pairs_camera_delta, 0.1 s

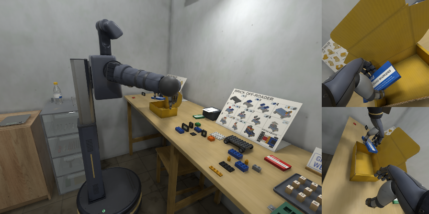R 74 -14 1148, -3 92 40, 4 -40 91, 70, tips 15 4 125, 21 89 126, 4 89 125, -13 90 122, -28 91 108. L -19 -88 1358, -3 95 32, -80 17 -58, 52, tips 15 -7 124, 21 -74 125, 4 -74 125, -13 -74 121, -28 -70 109. Base. Camera 477, 3 -95 -32

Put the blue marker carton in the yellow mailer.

R: position x=+0 y=+0 z=+0 grip=+1 thumb thumb_x=+0 thumb_y=+0 thumb_z=+0 index index_x=+0 index_y=+0 index_z=+0 middle middle_x=+0 middle_y=+0 middle_z=+0 ring ring_x=+0 ring_y=+0 ring_z=+0 little little_x=+0 little_y=+0 little_z=+0 | L: position x=+28 y=+29 z=-31 rotation rx=-0.7 ry=+7.1 rz=+2.3 grip=-15 thumb thumb_x=-1 thumb_y=-16 thumb_z=-1 index index_x=+1 index_y=+10 index_z=-1 middle middle_x=+0 middle_y=+4 middle_z=-1 ring ring_x=+0 ring_y=+1 ring_z=+0 little little_x=+0 little_y=-1 little_z=+0 | base forward=+0 left=+0 turn_left=+0.0
